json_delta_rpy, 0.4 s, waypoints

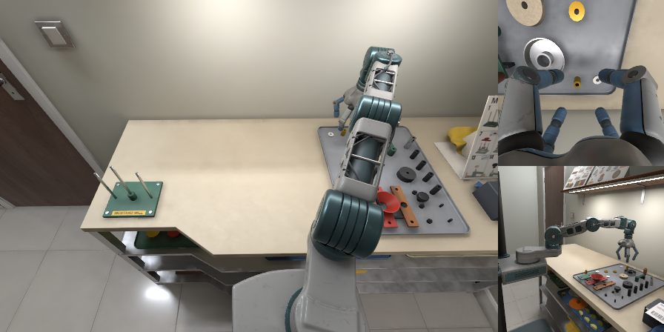R 729 -275 98, 8 0 -100, 73 68 6, 83, tips 0 -50 157, 52 0 157, 0 52 157, -52 0 157. Base. Head -3 52. Camera 15 159 728, 62 -3 -78, -5 -100 0

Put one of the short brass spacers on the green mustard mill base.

{"arm": {"position": {"x": 12.3, "y": -10.1, "z": -36.3}, "rotation": {"roll": -0.6, "pitch": -2.5, "yaw": 0.4}, "grip": 0.30, "thumb": {"thumb_x": 0.0, "thumb_y": 18.4, "thumb_z": 0.0}, "index": {"index_x": -18.1, "index_y": 0.0, "index_z": 0.0}, "middle": {"middle_x": 0.0, "middle_y": -18.1, "middle_z": 0.0}, "ring": {"ring_x": 18.1, "ring_y": 0.0, "ring_z": 0.0}}, "base": {"forward": 0.1, "left": 0.0, "turn_left": 0.0}, "head": {"pan": 0.7, "tilt": 0.1}}
